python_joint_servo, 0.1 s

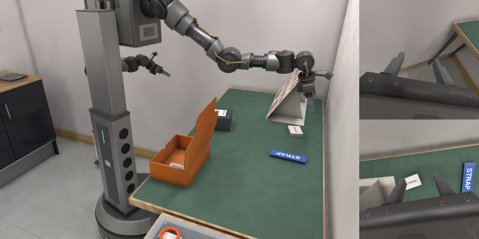R joints 25 41 57 51 3 -81 0, 352 -865 993, 13 -24 -96, -93 -37 -3, 64. L joints -11 12 -33 116 20 -45 0, 454 125 950, 79 -21 -57, -26 -97 0, 67. Torso joints 934. Base. Camera -866 -1165 1476, 67 60 -43, 65 -76 -3
right.servo_j([0.438, 0.719, 0.989, 0.881, 0.048, -1.422, 0.003])
right.gripper.move(0.064)
left.servo_j([-0.193, 0.216, -0.581, 2.017, 0.351, -0.792, 0.007])
left.gripper.move(0.067)
torso.move(0.934)
base.move(0.000, 0.000, 0.000)

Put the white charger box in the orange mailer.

right.servo_j([0.386, 0.600, 0.983, 0.944, 0.036, -1.322, -0.012])
right.gripper.move(0.097)
left.servo_j([-0.192, 0.217, -0.580, 2.016, 0.349, -0.791, 0.010])
